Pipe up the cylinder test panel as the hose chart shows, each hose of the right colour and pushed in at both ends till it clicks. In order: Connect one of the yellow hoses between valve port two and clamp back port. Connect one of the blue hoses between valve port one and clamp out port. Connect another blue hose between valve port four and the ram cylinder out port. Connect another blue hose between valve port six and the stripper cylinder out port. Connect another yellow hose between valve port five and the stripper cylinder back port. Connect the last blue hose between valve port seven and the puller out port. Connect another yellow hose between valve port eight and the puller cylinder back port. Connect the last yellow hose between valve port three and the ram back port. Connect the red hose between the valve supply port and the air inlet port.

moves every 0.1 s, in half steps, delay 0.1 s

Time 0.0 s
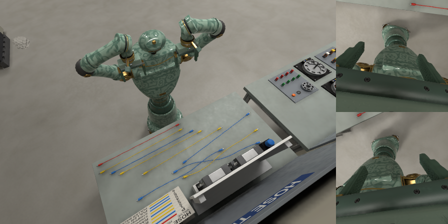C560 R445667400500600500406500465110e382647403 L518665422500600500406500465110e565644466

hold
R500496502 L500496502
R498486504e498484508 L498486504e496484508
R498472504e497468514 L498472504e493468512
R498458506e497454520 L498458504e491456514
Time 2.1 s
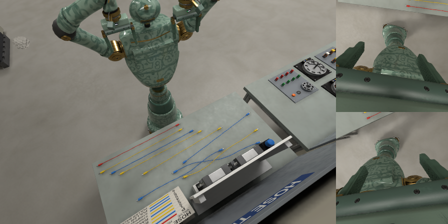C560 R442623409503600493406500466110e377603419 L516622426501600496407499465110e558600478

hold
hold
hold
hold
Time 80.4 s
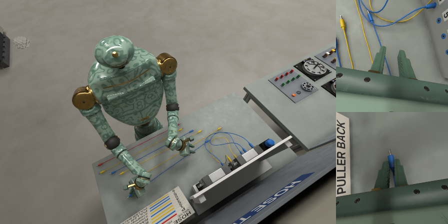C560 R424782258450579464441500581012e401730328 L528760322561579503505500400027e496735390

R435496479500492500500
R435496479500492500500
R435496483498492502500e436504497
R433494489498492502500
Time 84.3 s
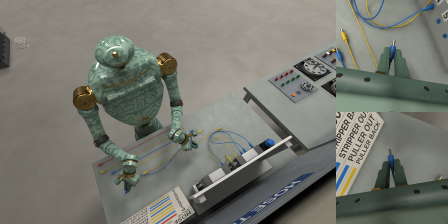C560 R427757264477579443407500537012e381735333 L533758327561579492487500401012e503738400

R583462532500466500500e534496495 L498460500500538500500
R584460534500466500500e536494494 L498460498500538500500
R584462534500466500500e538492492 L496460498500538500500
R584462534500466500500e540490490 L496460500500538500500
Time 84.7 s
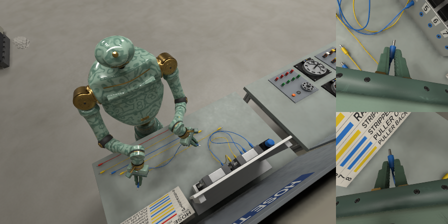C560 R446749271492579439401500512012e389734332 L532749327556579475460500408012e512737406

R586462534500466500500e542490490 L496460500500538500500e549486518
R586460534500466500500e544486490 L496460500500538502500
R586462534502466500500e544484488 L496460500500538502500
R584462536502466498500 L496460502500538500500
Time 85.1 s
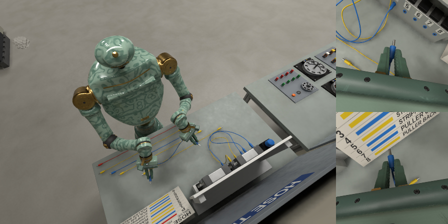C560 R464740279507579439401499487012e398732330 L531741327547579460436500424012e521734410

R584462536500464498500 L494460502500540500500
R584460536500464500500 L494460502500540500500
R578462535500468500500e541474484 L496462502500536500500
R549476522500480498500 L496476500500522500500
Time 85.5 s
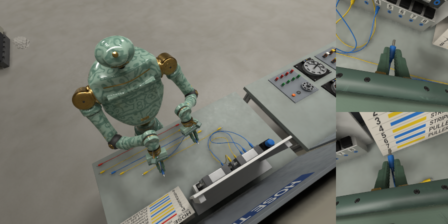C560 R482732286523579443407499462012e408727328 L530732328534579448416500445012e530730413

L498492500
hold
R498500500500500500500
hold
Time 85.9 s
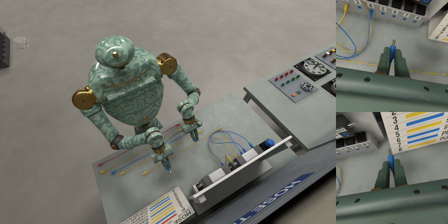C560 R488729289529579445411500454012e411725326 L530729328529579445411500454012e533728414

R500498502
hold
L498498500
hold
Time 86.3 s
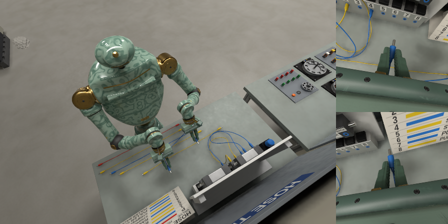C560 R488729289528579445411500454012e412725326 L530729328529579445411500454012e533728414

B500505500
B500514500
B500524500
B500532500
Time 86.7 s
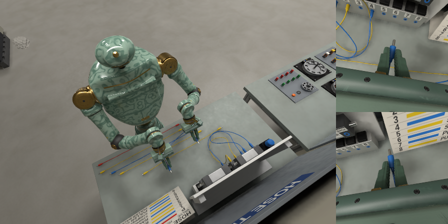C560 R490729290529579445411500454012e414725327 L531729328529579446411501454012e536728415

B500539500
B500544500
B500547500
B500547500
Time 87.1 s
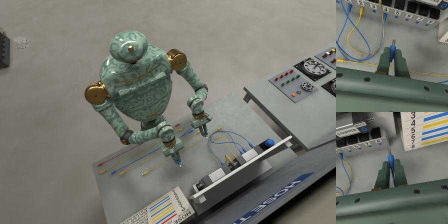C560 R504729298528579445411500454012e428725335 L546729336529579445411500454012e550728422

B500545500
B500541500
B500534500
B500525500
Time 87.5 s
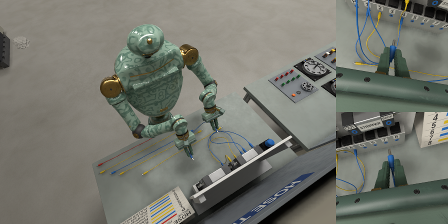C560 R522729307528579445411500454012e445725344 L564729345528579445411500454012e567728431

B500515500
hold
hold
hold
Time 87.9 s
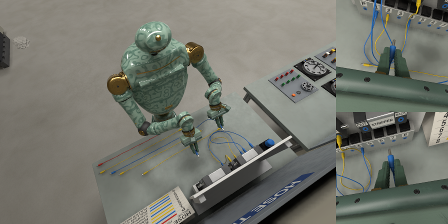C560 R528729310528579445411500454012e451725347 L570729348528579445411500454012e573728434

hold
hold
hold
hold
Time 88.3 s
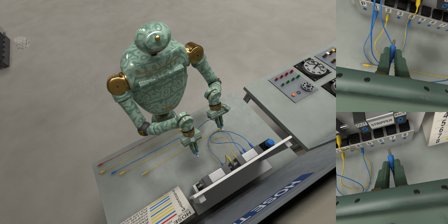C560 R528729310528579445411500454012e451725347 L570729348529579445411500454012e573728434

hold
hold
hold
hold
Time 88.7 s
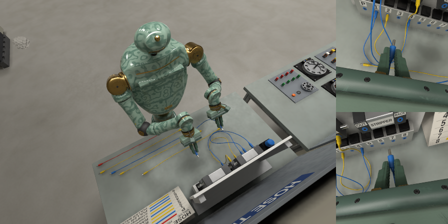C560 R528729310528579445411500454012e451725347 L570729348529579445411500454012e573728434

R508544490506500490500 L500504500
R517588479511500477500 L500510500
R519608471515500471500 L500512500
R519608473515498471500e441506483 L500512500
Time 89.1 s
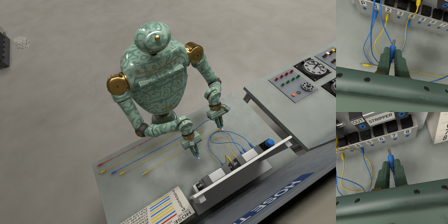C560 R530738308533579448411508455012e446726344 L570730348529579445411500454012e573728435

R519608475513498471500e451504488 L500512502
R519606473513500471500e466506495 L500510502
R519606473515500471500e480506501 L500510502
R517600475513498473500e492504502 L502510500
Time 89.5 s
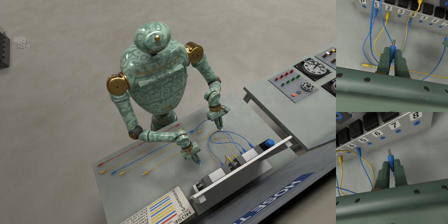C560 R534761302549575456415530457012e437727342 L570733348529579445411500454012e573728436

R509562484507500482500e496502502 L500506500
R502522494
hold
hold
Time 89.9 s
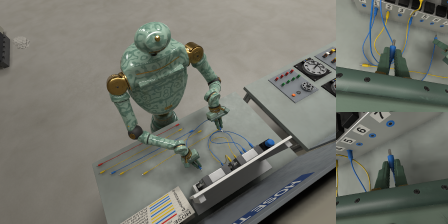C560 R537775298558571461420543459012e436727342 L570735348529579445411500454012e573729437

L500500500
hold
R512498497
R536492492502498500500
R552488488
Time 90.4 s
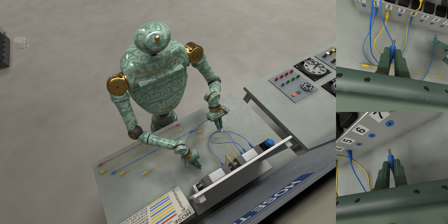C560 R538775298558571461420543459012e437727342 L570735348529579445411500454012e573729437

R551490484502498500500
R539492482
R523494481
R513496479
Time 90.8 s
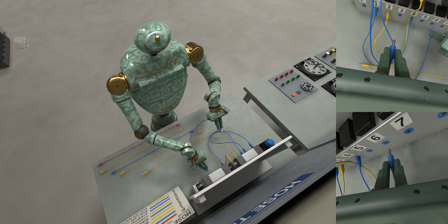C560 R548774295559572463420544458012e448722341 L570735348529579445411500454012e573729437

R509498480
R509498480
R509500480
R511498476
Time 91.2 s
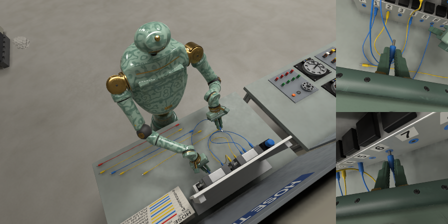C560 R550773291559572463420544458012e452719339 L570734348529579445411500454012e573729437

R511498472
R513498467
R513498469
R507498480
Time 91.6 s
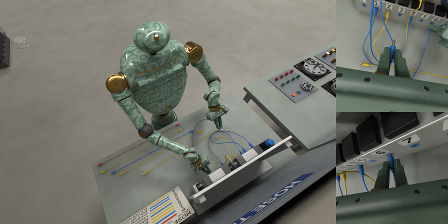C560 R551774290559573465420544458013e456716338 L569734349529578445411500454012e573729438

R498498496
R496498500
R496498502
hold
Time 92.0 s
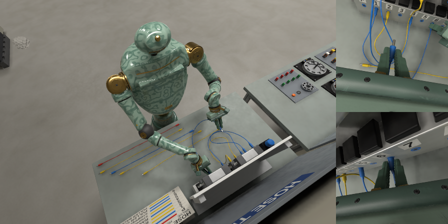C560 R552774289559572463420544458012e455716338 L570735348529579445411500454012e573729437

hold
R498498502500500500500
hold
hold
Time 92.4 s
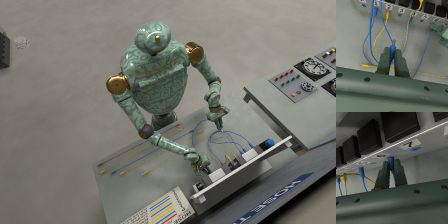C560 R552774289559572463421544458012e455717339 L570735348529579445411500454012e573729437

hold
R498498502
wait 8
R500498502500500500514
hold
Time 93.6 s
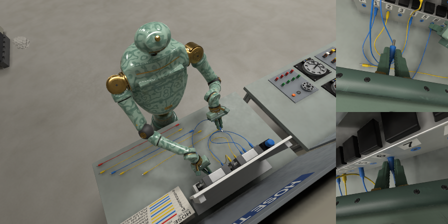C560 R552774289559572463421544458012e455716339 L570735348529579445411500454012e573729437

hold
R498500500
R491496514
R476486545
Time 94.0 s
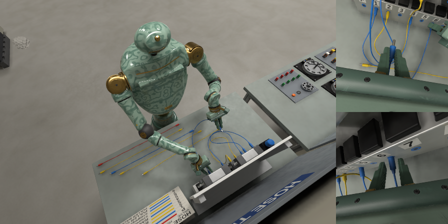C560 R552773289559572463421544458026e455716339 L570735348529579445411500454012e573729437

R461478568
R455474576498500500500
R451472566 L484498491
R440468549 L455500470
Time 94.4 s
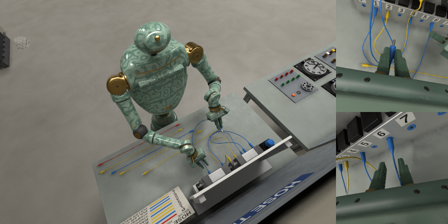C560 R545769301559572463421544458026e443726343 L570735348529579445411500454012e573729437

R429464527e426516501 L430498451
R420462509 L417498444
R420460501 L423500437
R422460499 L443506428
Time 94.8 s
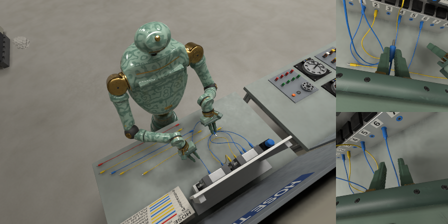C560 R530762307559571462420544458026e427730344 L557735339529579446411500454012e563732425

R422460499 L470512419e489480434
R420460499 L502518414
R420460499 L528522413
R420460499 L540524416
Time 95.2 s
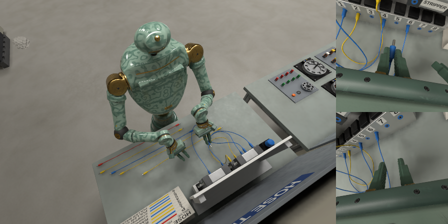C560 R513753307559571462421544458026e411729343 L550737322529579446412501453012e559729410

R436468499 L537518434
R468484499 L523508467
R492496500 L508500492
L504498502
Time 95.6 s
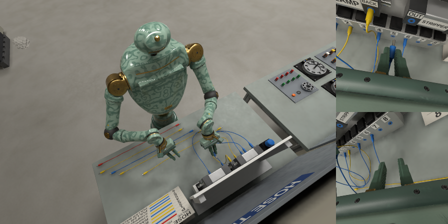C560 R500747306559571462420544458026e399725342 L556741308529579446411500454012e562724403

hold
hold
L493504474
R500498500 L486508451
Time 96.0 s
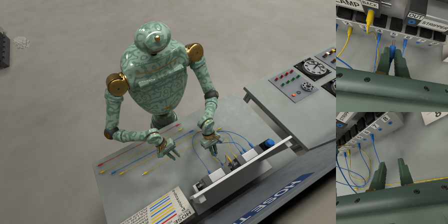C560 R501747307559571462420544458026e399725342 L557741309529579445411500454012e562724403

L485506441
L490504446
L500502460
L507500472
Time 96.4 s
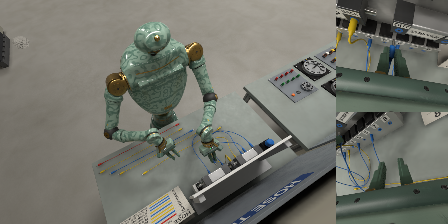C560 R501747306559571462420544458026e399725342 L555743297529579446411501454012e558719394

L509498478
L509498480e507484486
L509498482e507484488
L511500481
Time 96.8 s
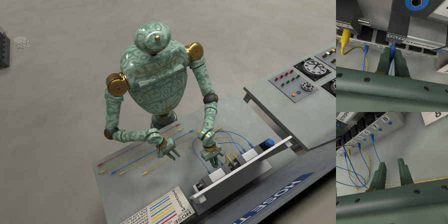C560 R501747307559571462420544458026e399725342 L556743292529579446411500454012e558716390

L513500477
L515500475
L515500475
hold
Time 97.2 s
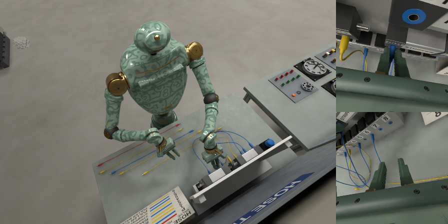C560 R500746307559571462420544458026e399725342 L557743290528580446411500454012e558713388

L508500490
L504500496
L504500498
hold
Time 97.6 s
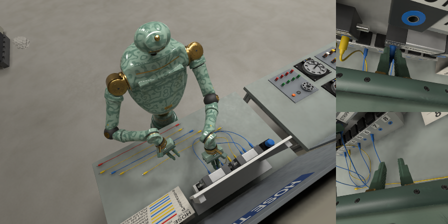C560 R501747307559571462420544458026e399725342 L557743290528580446411500454012e558714388

hold
hold
L500500498500500500500
hold
